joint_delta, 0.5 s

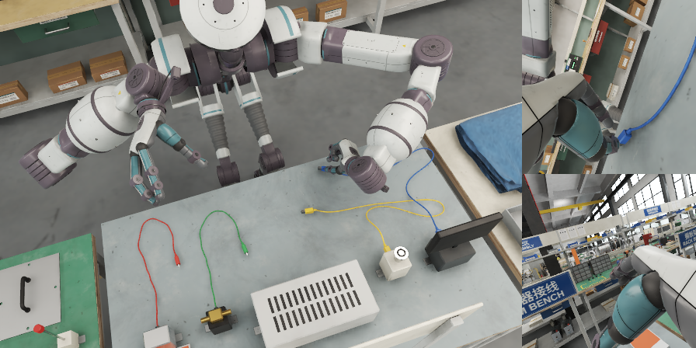R joints 129 59 -47 132 43 -96 112, 689 -239 483, 78 37 -50, 58 -73 37, 119, tips 21 -14 152, 30 130 154, 6 130 155. L joints 136 54 -106 110 142 -109 -158, 508 216 50, -38 -43 -82, 87 -47 -16, 6, tips 21 -39 153, 24 -77 155, 8 -54 92. Torso joints 268. Camera 1209 -164 1214, -53 11 -84, 31 95 -8

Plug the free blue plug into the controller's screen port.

L487496505502487507482506t500504500i499496499m500500500
